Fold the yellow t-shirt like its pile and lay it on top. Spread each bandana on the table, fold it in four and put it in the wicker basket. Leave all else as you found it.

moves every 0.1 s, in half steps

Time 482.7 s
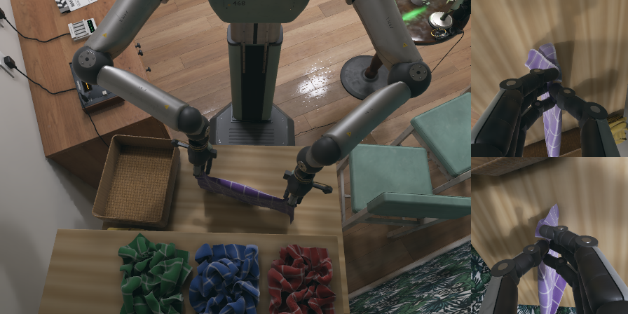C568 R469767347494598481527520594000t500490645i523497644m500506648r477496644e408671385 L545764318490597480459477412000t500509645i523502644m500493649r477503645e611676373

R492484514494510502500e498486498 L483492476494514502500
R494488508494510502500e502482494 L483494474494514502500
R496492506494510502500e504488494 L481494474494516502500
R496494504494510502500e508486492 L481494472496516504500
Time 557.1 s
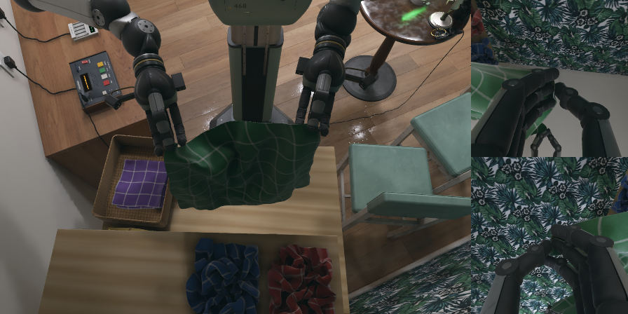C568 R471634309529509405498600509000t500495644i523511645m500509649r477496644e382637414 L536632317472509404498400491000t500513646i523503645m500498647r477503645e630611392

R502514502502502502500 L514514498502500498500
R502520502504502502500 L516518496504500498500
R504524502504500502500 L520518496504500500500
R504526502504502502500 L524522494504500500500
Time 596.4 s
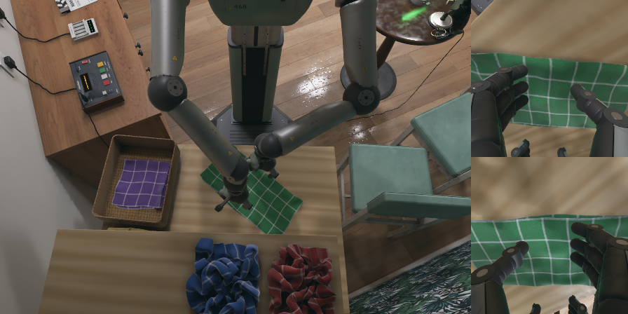C568 R499798327500600500423500564055t500462645i523536647m500536646r477536646e457675366 L523796355500600500577500436056t500538645i523464647m500464646r477463646e588698374

hold
R500506504 L502504502
R502514504 L502512502500500502500
R506522504502500502500 L502522504
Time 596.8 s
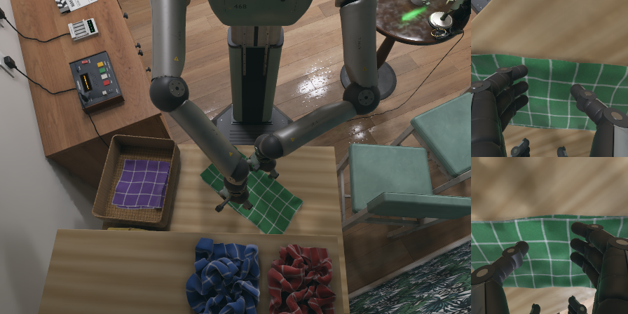C568 R499800327500600500423500564055t500462645i523536647m500536646r477536646e458676367 L523798355499600501577501436056t500538645i523464647m500464646r477463646e589699375

R508528504 L502530504
R506530504 L502532504500502502500
R504530504500502502500 L500530502
R502528502 L500530502502500502500
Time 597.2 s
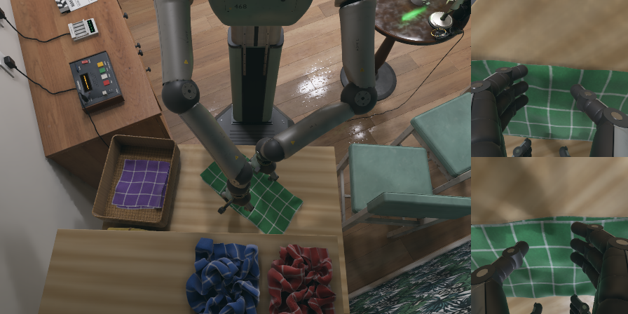C568 R501807328498600502424498565055t500462645i523536647m500536646r477536646e464682369 L524806355499600501576502436056t500538645i523464647m500464646r477463646e588702376

R500528502e522538518 L500528502
R498528502 L500526502
R498526504 L500524504
R500516502 L500518502
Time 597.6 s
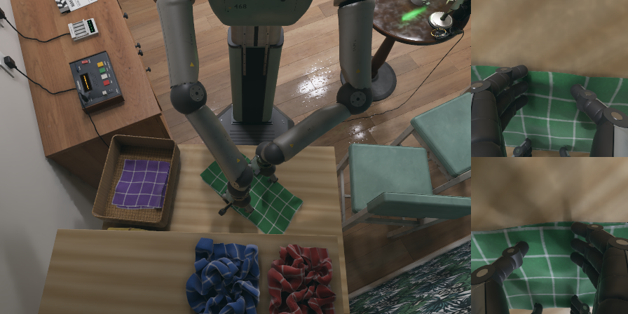C568 R501813328498600501424498565055t500462645i523536647m500536646r477536646e468689372 L524812355498600502577503436056t500538645i523464647m500464646r477463646e586704378

R500510502 L500510502
R500504502
hold
L500502502500500500500
hold
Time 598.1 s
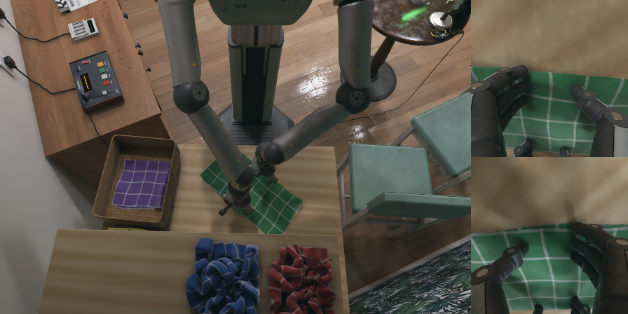C568 R501814328498600501424498565055t500463645i523536647m500536646r477536646e470690372 L524812355498600501577502436056t500537645i523464647m500464646r477463646e585705378

Rt500502500i500498500m500499500r500498500 Lt500498500i500502500m500502500r500502500
Rt500505500i500495500m500495500r500495500 Lt500495500i500505500m500505500r500505500
hold
Rt500505500i500495500r500495500 Lt500495500i500505500m500505500r500505500
Rt500505500i500495500m500495500r500495500 L498502502t500495500i500505500m500505500r500505500
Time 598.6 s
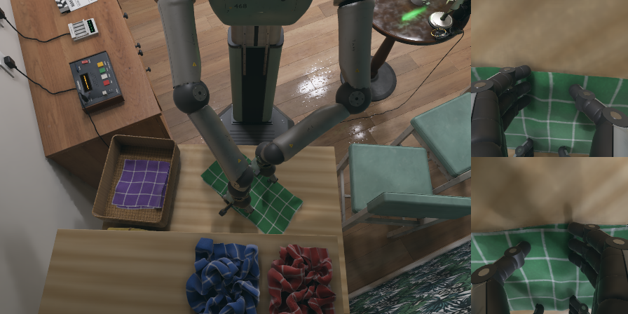C568 R501814328498600501424498565050t500465645i523532647m500533646r477533646e470690372 L524812355499600501577502436050t500535645i523468647m500468647r477467647e585705378

Rt500505500i500495500r500495500 Lt500495500i500505500m500505500r500505500
Rt500505500i500495500m500495500r500495500 Lt500495500i500505500m500505500r500505500
Rt500505500i500495500m500496500r500495500 Lt500495500i500505500m500505500r500505500
Rt500506500i500495500m500496500r500495500 Lt500495500i500505500m500505500r500505500
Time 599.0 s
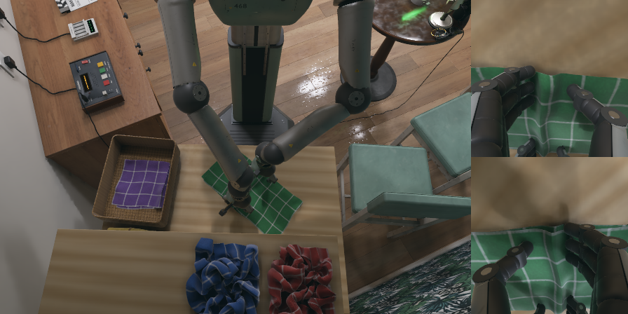C568 R501814328499600501424498565042t500469645i523527647m500529646r477529646e470690372 L524812355499600501577502436042t500533645i523473647m500473647r477472647e585705378

Ri500495500m500496500r500495500 Lt500495500i500505500m500505500r500505500
Rt500506500i500495500m500496500r500495500 Lt500495500i500505500m500505500r500505500
Rt500506500i500495500m500496500r500495500 Lt500495500i500505500m500505500r500505500
Rt500506500i500495500m500496500r500495500 Lt500495500i500505500m500505500r500505500
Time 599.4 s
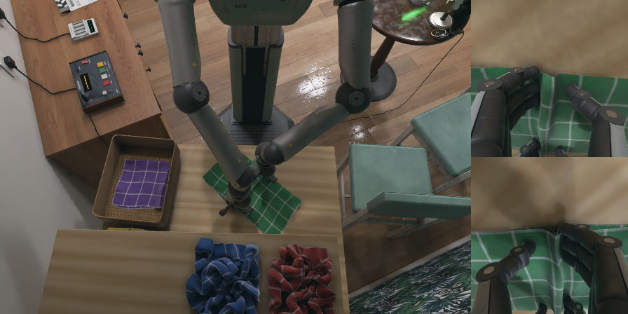C568 R501814328499600501424498565033t500473645i523521647m500524646r477524646e470690372 L524812355499600501577502436032t500529645i523479647m500479647r477479647e585705378

Rt500506499i500495500m500496500r500495500 Lt500495500i500505500m500505500r500505500
Rt500506499i500495500m500496500r500495500 Lt500495500i500505500m500505500r500505500
Rt500506499i500495500m500496500r500495500 Lt500495500i500505500m500505500r500505500
Rt500505500i500495500m500496500r500495500 Lt500495500i500505500m500505500r500505500
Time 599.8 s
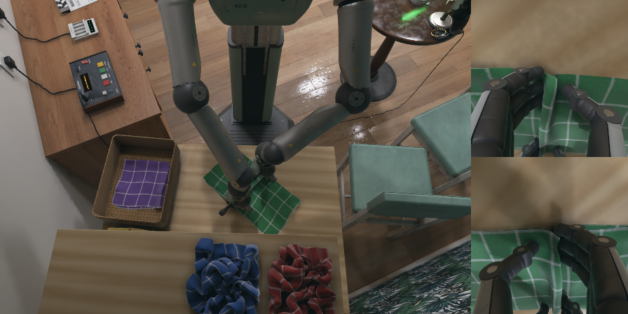C568 R501814328499600501424498565025t500478645i523515647m500520646r477519647e470690372 L524812355499600501577502436023t500525645i523485647m500484647r477484647e585705378

Rt500505500i500495500m500496500r500495500 Lt500495500i500505500m500505500r500505500
Rt500505500i500495500m500496500r500495500 Lt500495500i500505500m500505500r500505500
Rt500505500i500495500m500496500r500495500 Lt500495500i500505500m500505500r500505500
Rt500506500i500494500m500496500r500495500 Lt500495500i500505500m500505500r500505500
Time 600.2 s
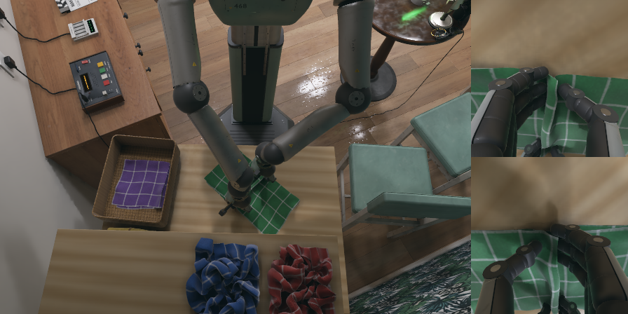C568 R501814328498600501424498565017t500482645i523510647m500516646r477515647e470690372 L524812355499600501577502436014t500521645i523490647m500489647r477489647e585705378

Rt500506500i500494500m500496500r500495500 Lt500495500i500505500m500505500r500505500
Rt500506500i500494500m500495500r500494500 Lt500495500i500506500m500506500r500505500
Rt500507499i500494499m500495500 Lt500495500i500506500m500506500r500506500
Rt500507499i500495499m500495500r500494499 Lt500495500i500506500m500506500r500506500
